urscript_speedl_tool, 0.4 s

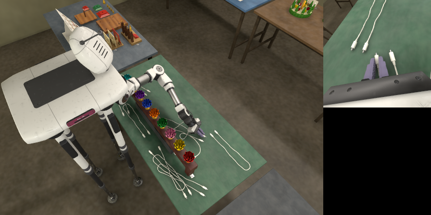R 266 1432 749, 63 70 -34, -48 0 -88, 10. Base. Camera 2248, -2 82 57, 100 2 0

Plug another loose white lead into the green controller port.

speedl(in_tool([0.044, 0.003, -0.055, -0.04, -0.11, 0.05]), a=5)
rq_move(254)
set_base([0.000, 0.000, 0.000])
